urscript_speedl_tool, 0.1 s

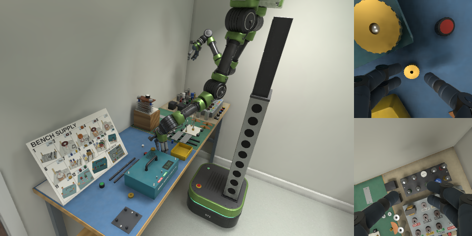R 153 313 1776, -31 93 21, 67 6 74, 42, tips 0 -30 145, 12 29 147, -12 29 146. L -36 721 947, 0 100 0, -56 0 83, 34, tips 0 26 146, 12 -25 147, -12 -25 146. Base. Camera 1556, 4 46 89, 100 -9 0

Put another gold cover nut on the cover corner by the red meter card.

speedl(in_tool([0.000, 0.000, 0.000, 0.00, 0.00, 0.00]), a=5) # right
rq_move(171) # right
set_thumb([0.000, 0.000, 0.000]) # right
set_index([0.000, 0.000, 0.000]) # right
set_middle([0.000, 0.000, 0.000]) # right
speedl(in_tool([-0.001, 0.005, 0.034, 0.00, 0.00, 0.00]), a=5) # left
rq_move(188) # left
set_thumb([0.000, 0.000, 0.000]) # left
set_index([0.000, 0.000, 0.000]) # left
set_middle([0.000, 0.000, 0.000]) # left
set_base([0.000, 0.000, 0.00])
